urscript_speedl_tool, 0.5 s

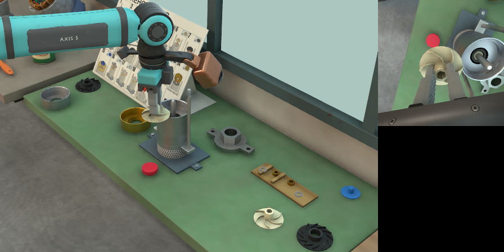R -84 782 1216, 0 100 -1, 25 0 97, 18. Camera 1779, 0 57 82, 100 0 0

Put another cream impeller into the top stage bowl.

speedl(in_tool([-0.039, 0.127, 0.006, -0.01, 0.00, 0.11]), a=5)
rq_move(226)
